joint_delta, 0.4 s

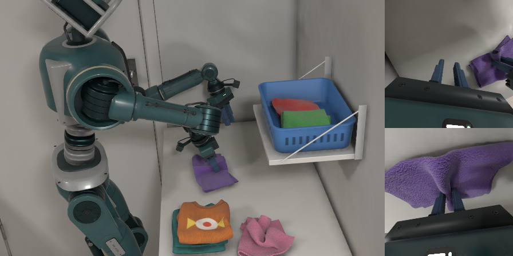R joints 69 5 -115 84 47 -66 -76, 430 20 780, 34 -3 -94, 8 100 0, 18. L joints 28 11 -12 85 30 -92 -35, 543 179 869, 24 -28 -93, -75 -66 0, 24. Torso joints 465. Base. Camera -25 -1564 1845, 20 85 -48, 96 -27 -8

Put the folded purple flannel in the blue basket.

R497500499494502501499489 L501500500499500500500500 B500500500
